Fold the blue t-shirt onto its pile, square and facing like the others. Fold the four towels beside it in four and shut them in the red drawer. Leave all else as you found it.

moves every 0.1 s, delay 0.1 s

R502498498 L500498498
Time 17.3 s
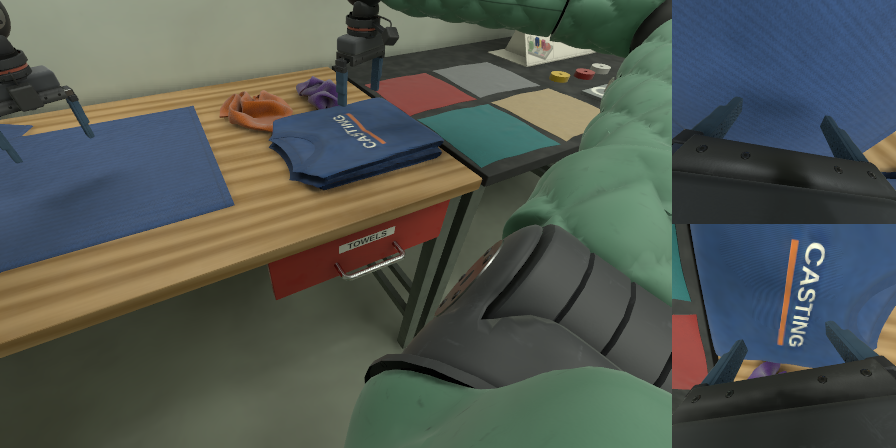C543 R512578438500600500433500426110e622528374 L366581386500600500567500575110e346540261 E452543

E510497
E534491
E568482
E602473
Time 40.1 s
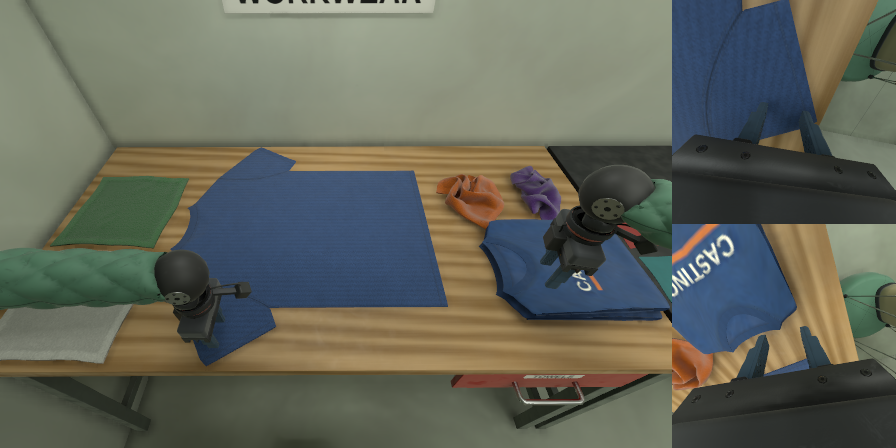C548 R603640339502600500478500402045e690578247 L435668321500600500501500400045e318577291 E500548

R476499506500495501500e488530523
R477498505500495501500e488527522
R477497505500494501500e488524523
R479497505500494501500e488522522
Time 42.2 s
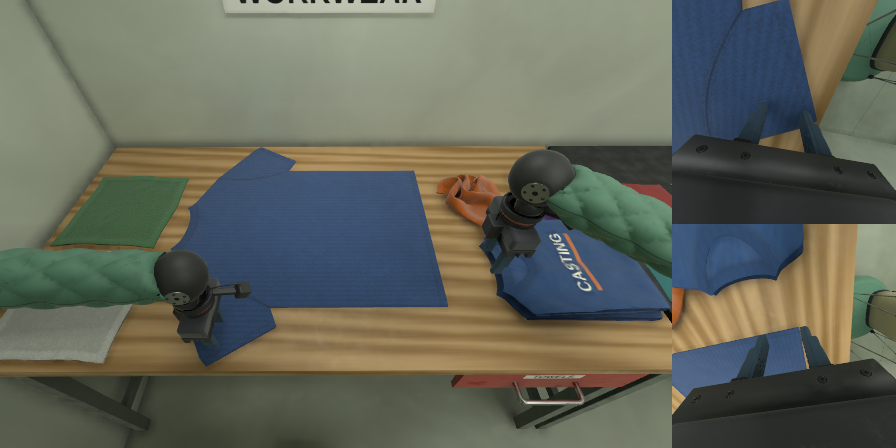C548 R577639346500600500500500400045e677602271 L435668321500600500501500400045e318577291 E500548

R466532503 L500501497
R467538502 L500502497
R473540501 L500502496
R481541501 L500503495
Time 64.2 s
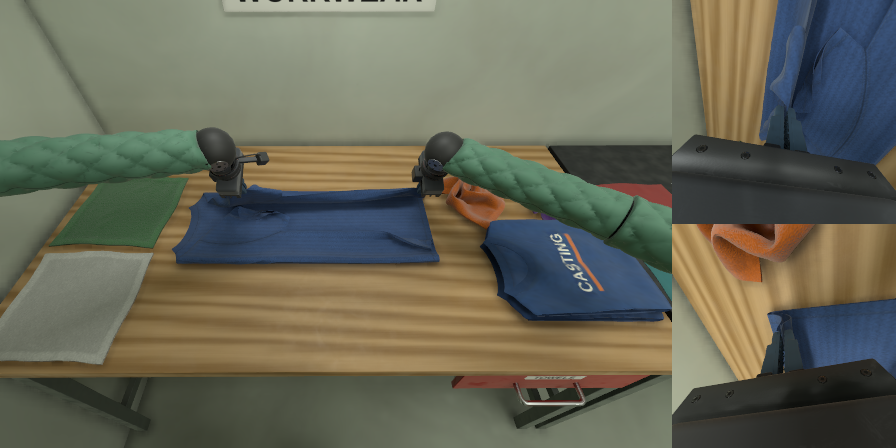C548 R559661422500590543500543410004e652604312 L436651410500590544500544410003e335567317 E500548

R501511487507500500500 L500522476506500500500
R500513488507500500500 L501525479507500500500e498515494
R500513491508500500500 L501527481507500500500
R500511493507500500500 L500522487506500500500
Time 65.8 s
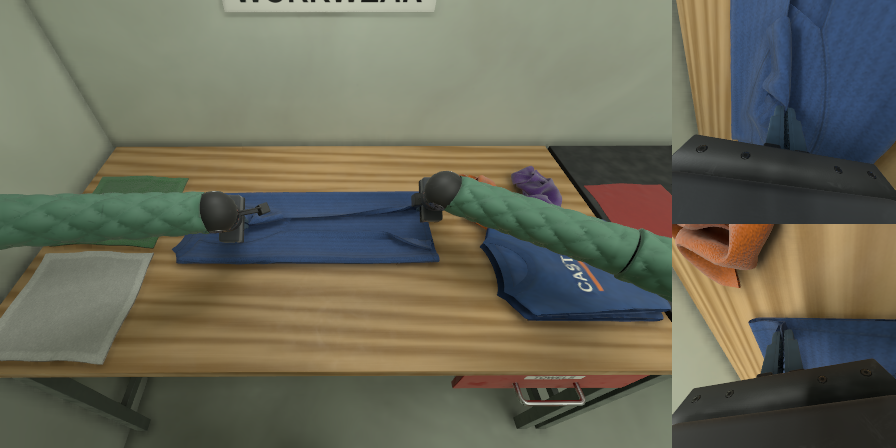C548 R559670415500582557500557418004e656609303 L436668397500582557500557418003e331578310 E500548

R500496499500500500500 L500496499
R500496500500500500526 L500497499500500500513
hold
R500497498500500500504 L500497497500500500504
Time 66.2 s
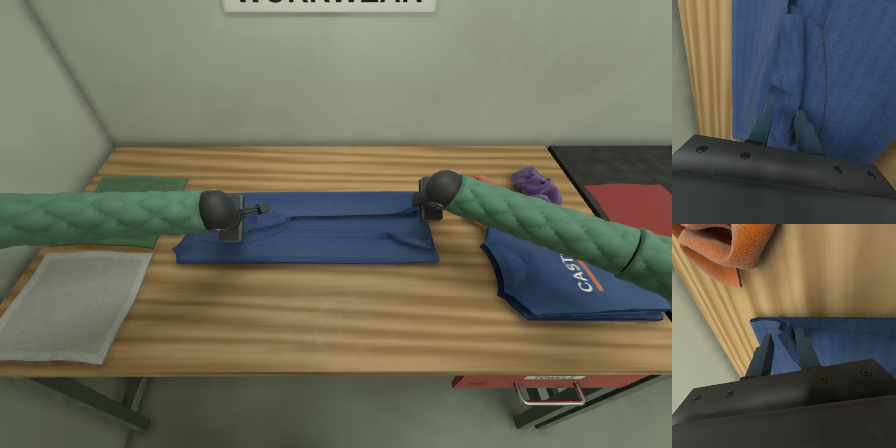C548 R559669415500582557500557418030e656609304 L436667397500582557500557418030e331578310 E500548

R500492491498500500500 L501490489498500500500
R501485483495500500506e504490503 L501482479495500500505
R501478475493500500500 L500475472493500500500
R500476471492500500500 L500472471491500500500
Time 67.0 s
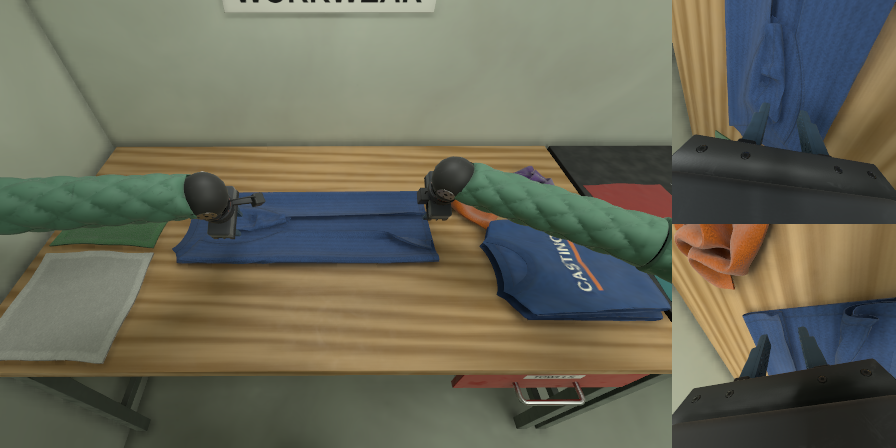C548 R559659402500589545499545411040e661602303 L437654385500590545498545411039e328570308 E500548

R502492484494511505500 L525488511494511505500
R502491484494513505500 L530487513494513506503
R503492485494515505500 L535488515494515506500
R502492486494517506500 L538489517495516506500
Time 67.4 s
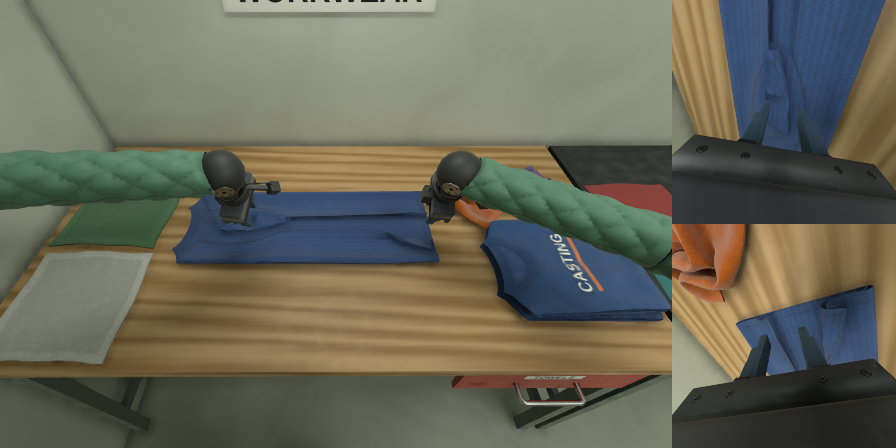C548 R560656395500593536483536408040e662602301 L446650390500593536483536408039e336566318 E500548

R502494487495518506500 L541491518495518506500e540493540
R502494488495518506500 L543492519495519506500e543490540
R502495489495519506500 L544493519495519505500
R502496489495519505500 L544494519496519505500
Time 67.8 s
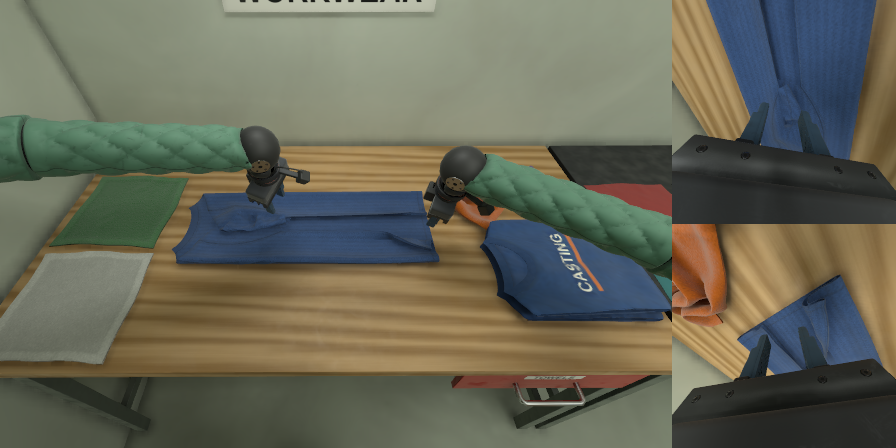C548 R561654390500596529458527413040e663603299 L463647397500596529458526413042e350562333 E500548

R500496489496518505500 L542495517496518505500
R500496489496518504500 L543495517496518504500
R500497490496516504500 L540497515496516503500
R499498490495515503500 L538498514496515503500e544500524
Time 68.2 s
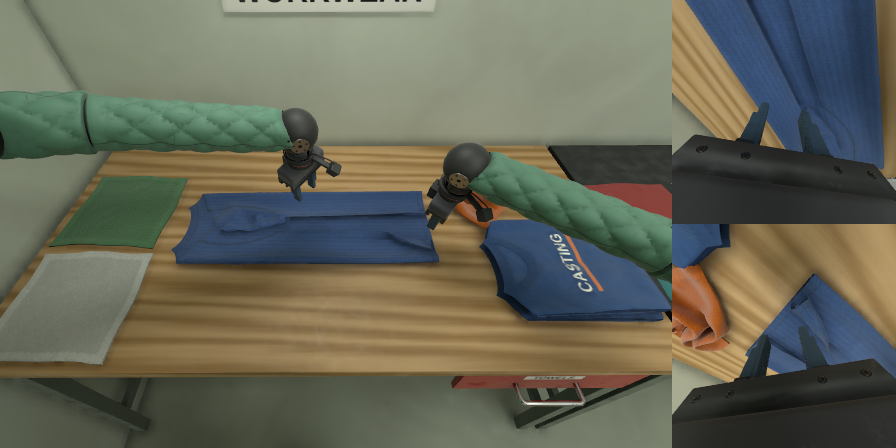C548 R561653386500597523435517426040e662605297 L481645405500597522435517426042e367560345 E500548

R499499491495514503500 L537499513496514503500e544500522
R499499491496514502500 L537500513496514502500e544503520
R499499490496514502500 L538502513496514502500e544507518
R499500490496514502500e496504503 L539502513497514502500e546508517
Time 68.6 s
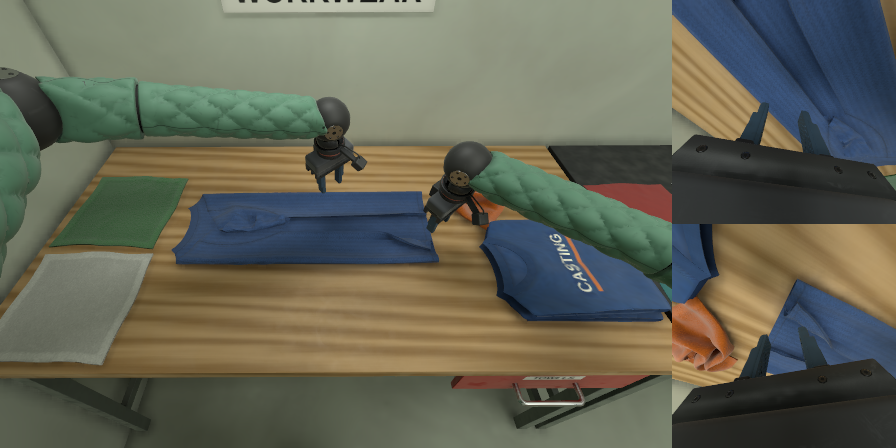C548 R561653383500599517420510441040e661607297 L497645411500599516420509441042e383560354 E500548

R499500491496513502500 L540502513497514501500e546509515
R499500492496513501500 L540504512496513501500e549510514
R499501491496514501500 L540505512496513501500e552513513
R499500492497514501500 L540505512497513501500e552511511
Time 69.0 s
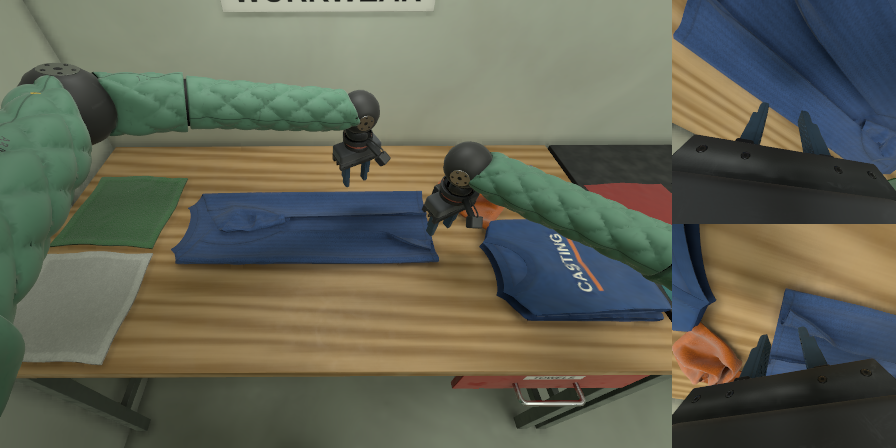C548 R561654379500599511410505457040e661608296 L513647417500599510410504457042e401561360 E500548

R499501492497513501500 L541506512497514501500
R499501493496513501500 L542507512498513501500
R499503493496513501500 L543509512497513500500
R498503493497513501500 L543510512497513500500
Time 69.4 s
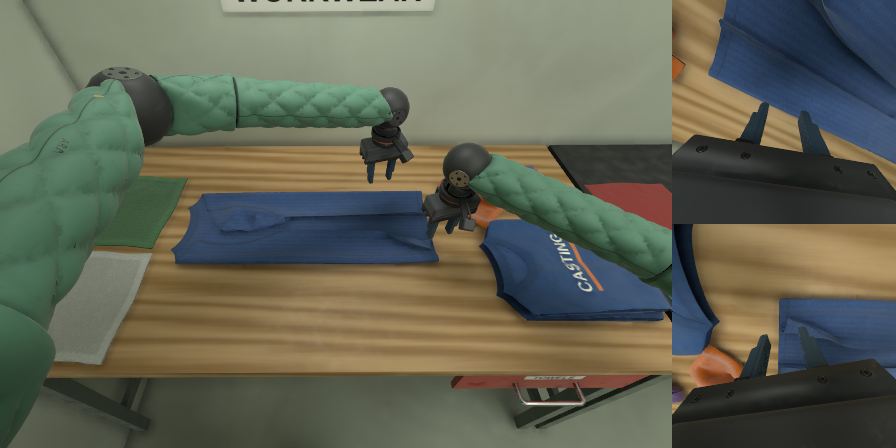C548 R561654376500600506403502475040e660610296 L530650422499600505403501475042e420564363 E500548

R498504494497513500500 L544510511498513500500e563518500
R499503495497513500500 L543510510498513500500e563515497
R499503495498510500500 L535509508499510500500e554513495
R499503496499507500500 L523506506499507500500
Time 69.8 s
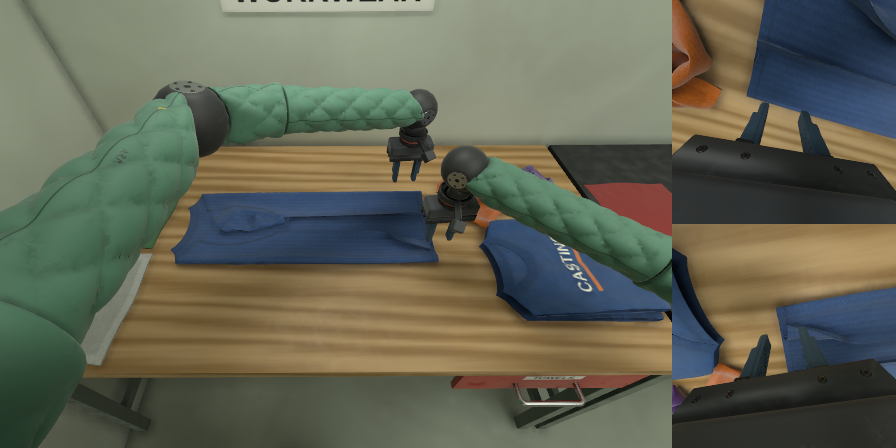C548 R560657374500600501400500493040e659612295 L549655427500600501400500494042e442570363 E500548

L511501503
hold
L499498499501500499500
hold
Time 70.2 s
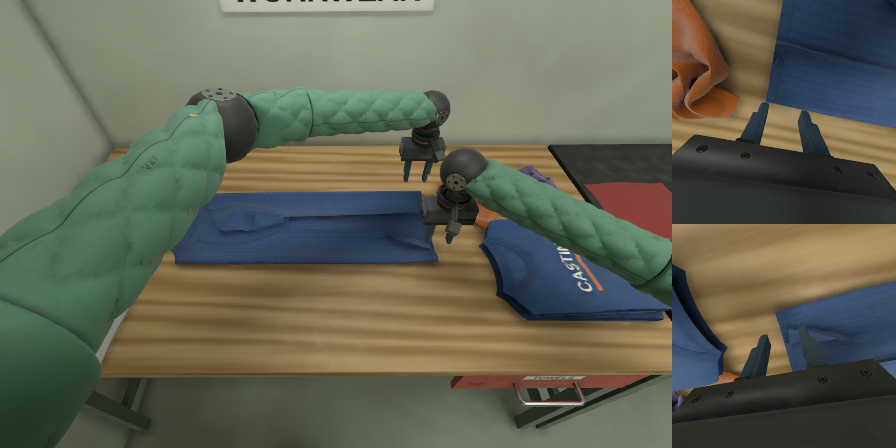C548 R560658373500600500400500500040e658613295 L555657429499600499400499500042e450572363 E500548

hold
R501512499500500502500 L505512499500500503500
R501526498500500505500 L510526499500500505497
R502534497500500506500 L514535497500500506500
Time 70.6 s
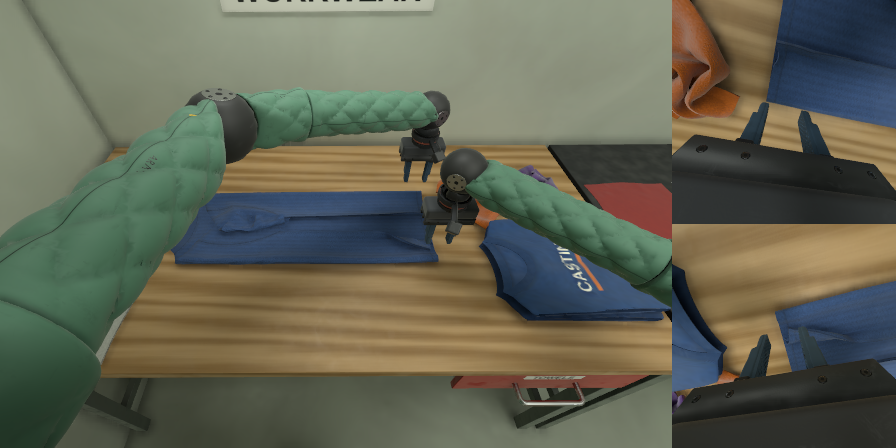C548 R560659373499600500400499500040e659614294 L556658429499600500400499500042e452572362 E500548

R502531498500500506500 L513532499500500506500
R500521499 L507521498
R498510499 L501509499501500501500
R497504498 L497503500e515506495
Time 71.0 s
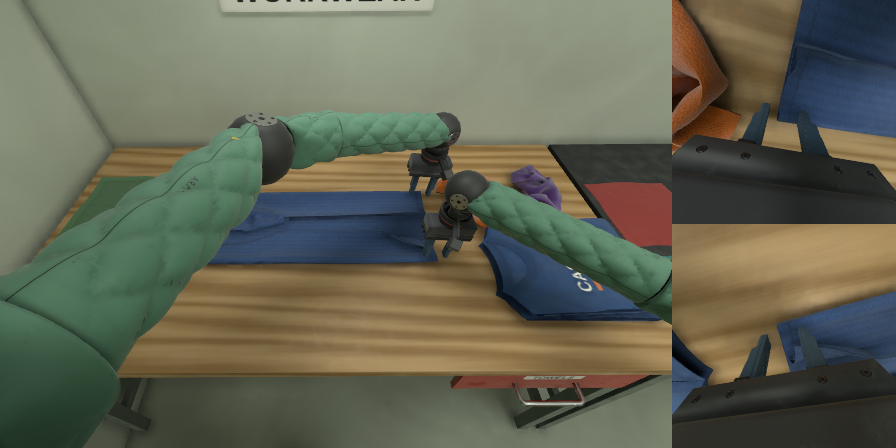C548 R561672373491600500400491500040e658618288 L560672429491600499400491500039e464580358 E500548

R498503498 L498503498e517507495
R500504499 L499503498e517507495
R500504499 L500504498
R500503499
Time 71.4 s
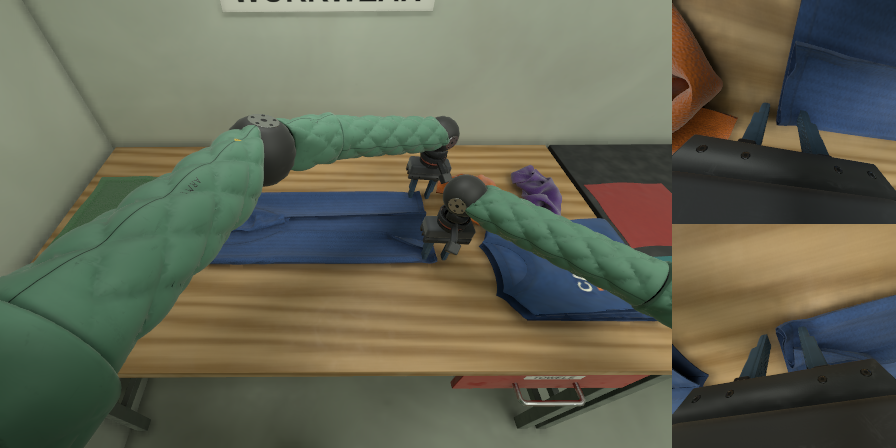C548 R561674373492600500400492500040e659618288 L560674429491600500400491500039e466580358 E500548

hold
hold
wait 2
R497502499500500500489 L497500499500500500490
R495502499500500500480 L495500499500500500481
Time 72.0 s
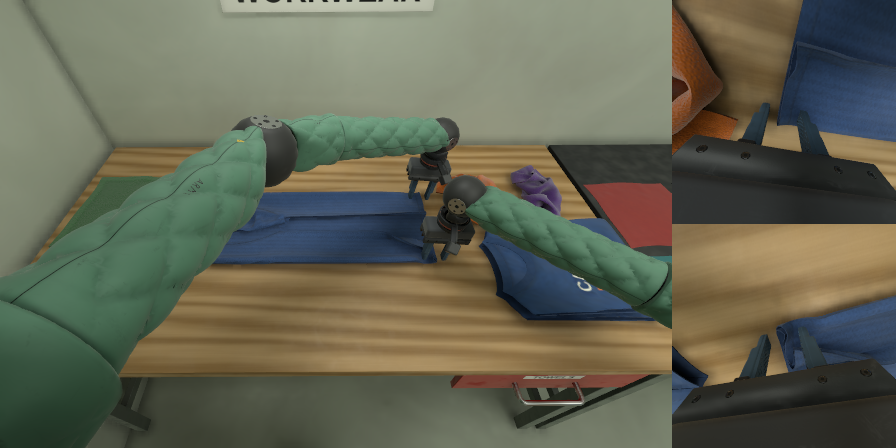C548 R561674373491600500400491500040e659619288 L561674429491600500400491500039e466581359 E500548

R494502499 L494500499
R494502499500500500486 L494500498500500499487
R495502499 L495501498
R496503499500500500494 L495501499500500500496
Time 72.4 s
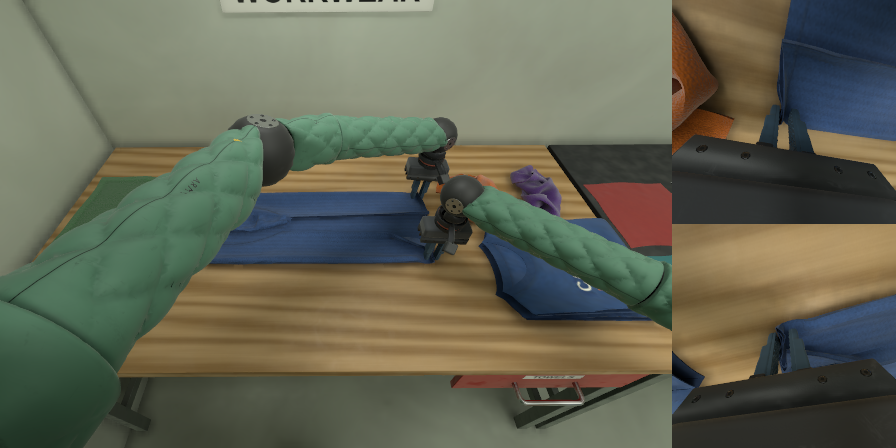C548 R559674373491600500400491499015e658619289 L559674429491600500400491500013e464581359 E500548

R496502499 L495501499
R496502498500500500497 L495501499500500500497
R496503498 L495501499
R496503498 L495501499
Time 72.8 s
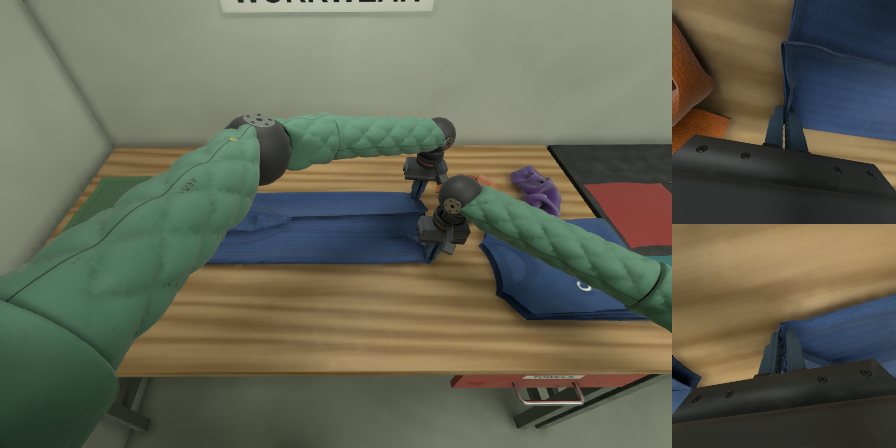C548 R558674374491600500400491499008e657620290 L558674429491600500400491500005e463580360 E500548

L495501499
R497503499
L497501499500500500490
hold
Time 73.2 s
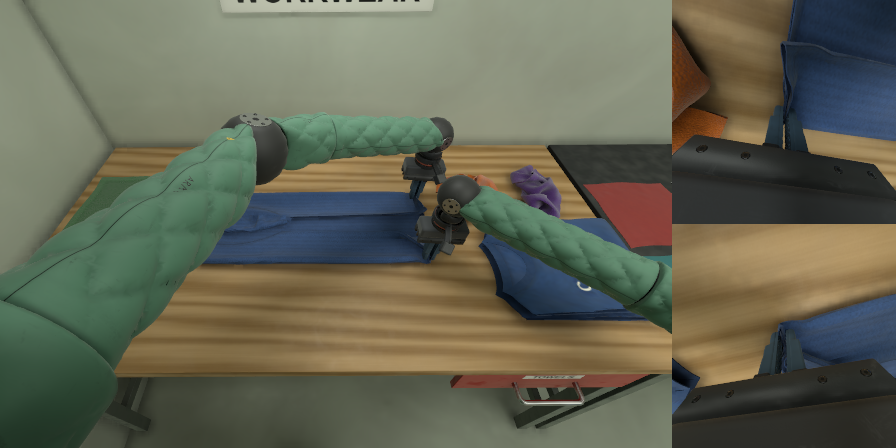C548 R557674374491600500400491499008e657620290 L557674429491600500400491500005e462580360 E500548

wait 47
R497503498
hold
hold
hold
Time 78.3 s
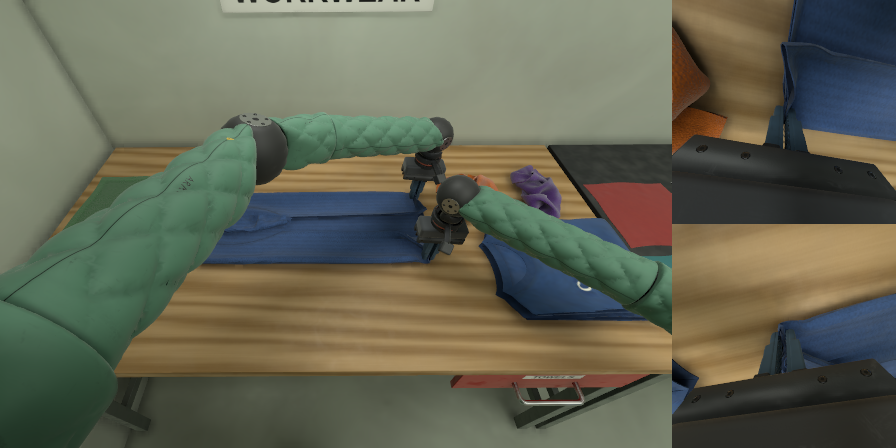C548 R557674374491600500400491499008e657620290 L557674429491600500400491500005e462580360 E500548

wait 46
R496493498499500499500 L494491499500500499500
R492481498499500498500 L491480499500500498500
R485468499500500497500 L485466500500499497500
R481459499500500497500e490493522 L482458498500499496500e477482507
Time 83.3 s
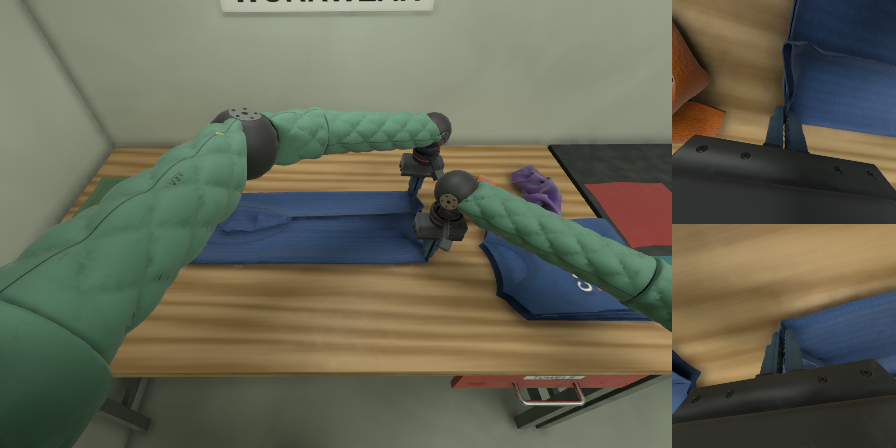C548 R555670373492600500400492500005e656620291 L555669429493600500400493500005e458578360 E500548

R479456498500501497500 L478456498500500496500e475480507
R477457498500500497500 L477457498500500496500
R473460498500500497500 L474460498500500496500
R471463499500500497500e478496531 L471463499499500497500
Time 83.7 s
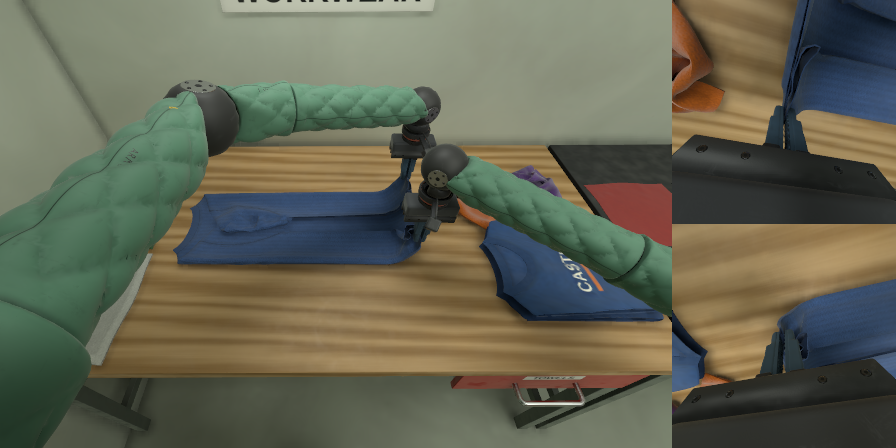C548 R547653373497600500400497500005e652617301 L547652429498600500400498500005e443569364 E500548

R467465499e480481538 L467465499499500497500
R465467500500500498500e484463544 L465466499500500496500
R463469499500500497500e484455546 L463469499500500496500
R462471498500500497500e479459543 L462471499500500497500
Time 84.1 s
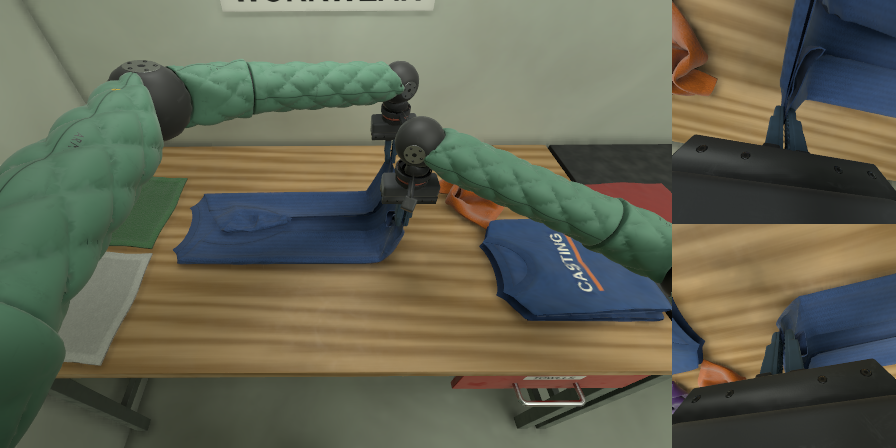C549 R534639373500600500400500500005e645609315 L533639429504600500400504500004e426562364 E500548

R460473498500500498500e475464540 L460474498500500497500
R459475499500500498500e471464539 L459476498500500497500
R457478499499500498500e466470537 L457477499499500496500
R457480498499500498500e464469535 L457480499499500496500
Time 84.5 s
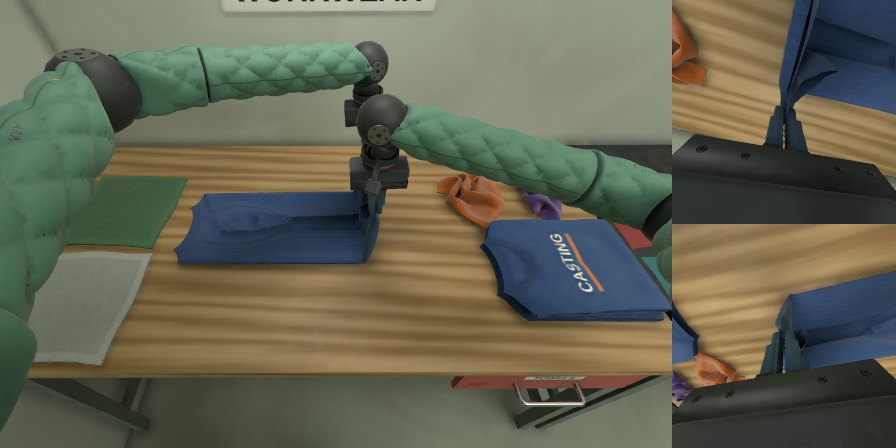C549 R518629373504600501400504500005e636592332 L518629428508600500400508500004e408557361 E500548

R455483498500500498500e461477532 L455484499500500497500
R455485499500500498500e458475531 L455486498500500497500
R454488498500500498500e456476529 L454487498500500497500e467500487
R454489499500500498500e455482525 L454489498500500497500e466501488
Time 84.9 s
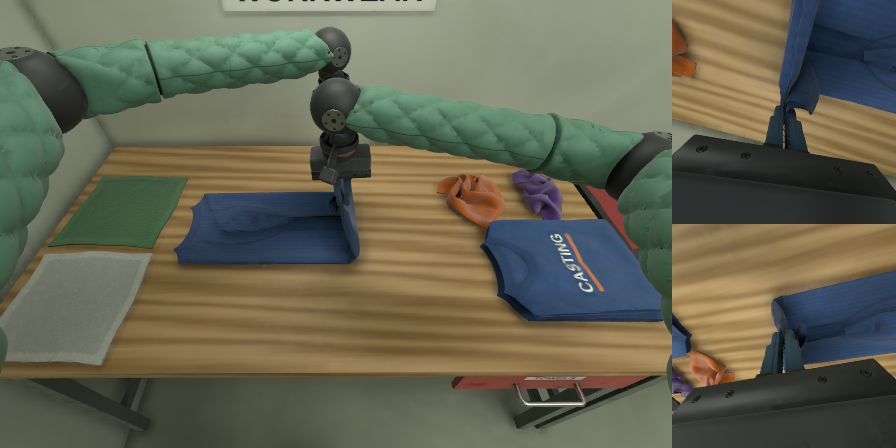C549 R500623372507600500400507500005e621581345 L500622428513599500401513500004e391554356 E500548

R453492498500500498500e452490522 L454491499500500497500e468504487
R454494498500500498500e451480522 L454494499500500497500e470507484
R455497498500500498500e453480519 L454497499500500497500e470508484
R455498498501500498500e451490516 L454499498500500497500e472508483
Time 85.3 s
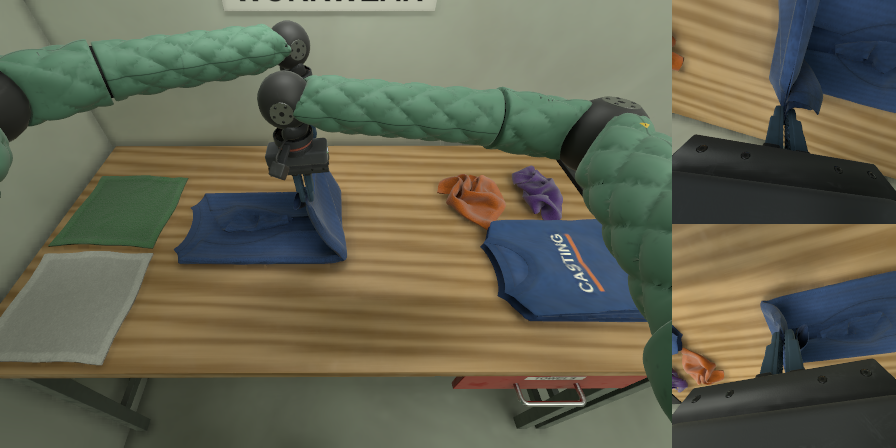C549 R481620372511599500401511500005e603572355 L481620428517599500401517500004e375554349 E500548

R454503498500500498500e450503512 L455502498500500497500e473509483
R455503499500500498500 L456504499500500497500e476510484
R455505499 L455505499500500497500e476510483
R457506498501500498500 L457506498500500497500e478512483
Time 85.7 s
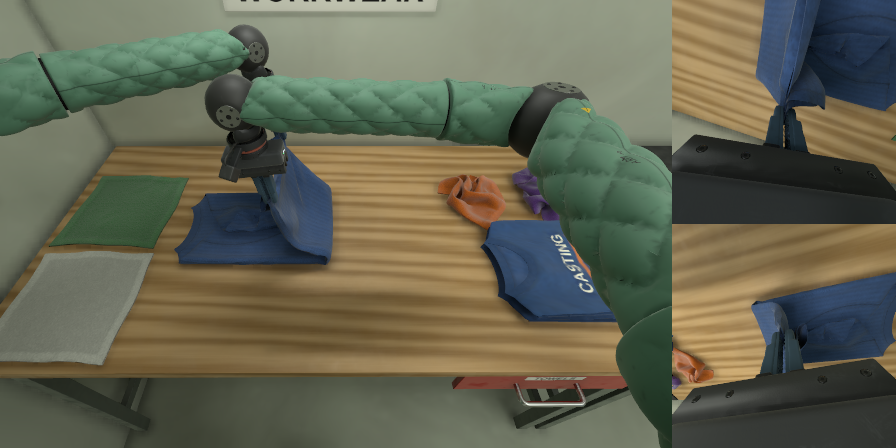C549 R462622372514599499401514500005e583569361 L462622428522598500402522500004e361556340 E500548

R458509498 L458509498500500497500e480512484
R457511499501500498500 L457511499500500497500e482512485
R458516499500500498500 L457515499500500497500e483515484
R458517499500499498500 L459517499500500497500e485514485
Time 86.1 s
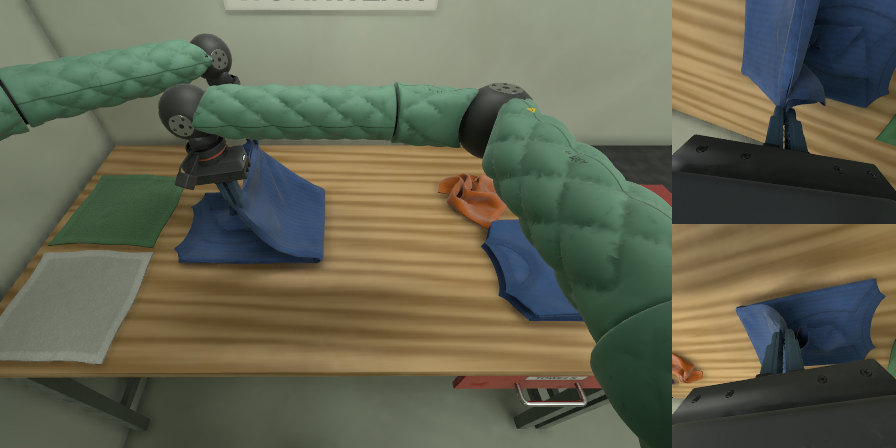C549 R445626372517599500401517500005e564570363 L444625428526597500403526500004e350558332 E500548

R460519498500499498500 L460520498500500496500
R461523497500500498500 L461522499500500496500
R463524498501500498500 L462524499500500497500
R464526499501500498500 L465526499500500497500e493515490
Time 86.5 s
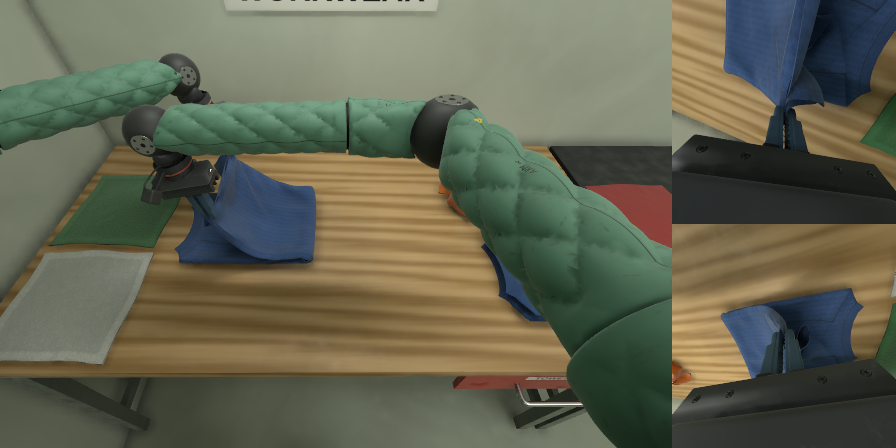C549 R428635372521598499402521500005e545574362 L428635428531595499405531500004e343563324 E500548

R467529499501500498500 L467529499500500497500
R470532498500500498500e455516486 L470530499501500496500
R473534498500500498500e456515485 L472533499501499496500
R475535499501500498500 L475535498500499496500
